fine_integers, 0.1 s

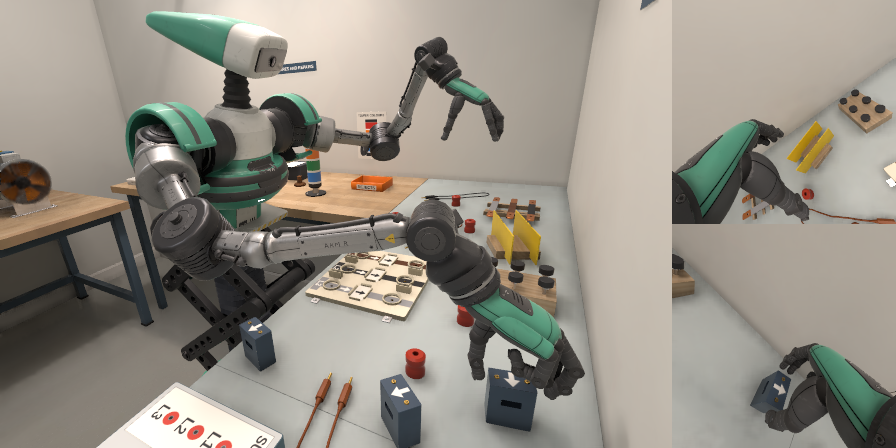R 723 -279 870, -1 0 -100, 98 19 -1, 64, tips 15 7 124, 24 86 125, 6 86 125, -10 40 66, -21 39 59. L 565 249 1087, 0 0 -100, -100 0 0, 96, tips 15 12 123, 21 -106 124, 4 -106 125, -13 -107 122, -28 -104 102. Base. Camera 718 -676 1216, -47 81 -36, 87 49 -6
72341,-27914,86981,-19924,-24255,105,6367,1494,750,12437,2377,8588,12533,591,8645,12534,-959,4003,6640,-2104,3858,5941,56513,24856,108652,22203,-22211,-2,9600,1510,1202,12308,2107,-10566,12423,401,-10620,12530,-1251,-10691,12154,-2811,-10438,10221,0,0,0

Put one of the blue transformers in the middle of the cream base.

72273,-27881,85832,-19912,-24250,134,6380,1506,692,12435,2374,8539,12534,594,8547,12531,-963,4009,6659,-2082,3858,5935,56514,24860,108656,22198,-22218,8,9600,1510,1202,12308,2107,-10566,12423,401,-10620,12530,-1251,-10691,12154,-2811,-10437,10222,-4,-5,-1
